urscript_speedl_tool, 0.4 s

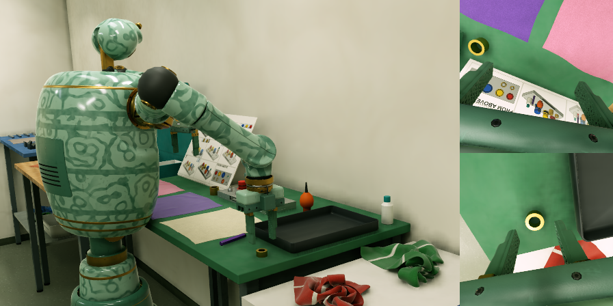R 56 435 1259, 0 100 0, 88 0 47, 49. L -185 332 1975, 1 100 0, -69 1 72, 110. Base. Camera 1336, -1 17 98, 100 5 0

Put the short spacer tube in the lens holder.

speedl(in_tool([0.002, 0.000, 0.006, 0.00, 0.00, 0.00]), a=5) # right
rq_move(142) # right
speedl(in_tool([0.000, 0.000, 0.000, 0.00, 0.00, 0.00]), a=5) # left
rq_move(0) # left
set_base([0.000, 0.000, 0.000])
